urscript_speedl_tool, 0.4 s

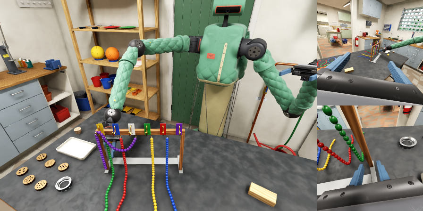R -256 588 536, -1 57 -82, -100 0 2, 36. L 623 262 697, -90 7 -42, -41 12 90, 110. Camera 656, -1 51 86, 100 2 0

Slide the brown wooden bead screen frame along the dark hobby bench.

speedl(in_tool([-0.001, 0.001, 0.060, 0.00, 0.00, 0.00]), a=5) # right
rq_move(171) # right
speedl(in_tool([0.000, 0.000, 0.002, 0.00, 0.00, 0.00]), a=5) # left
rq_move(0) # left
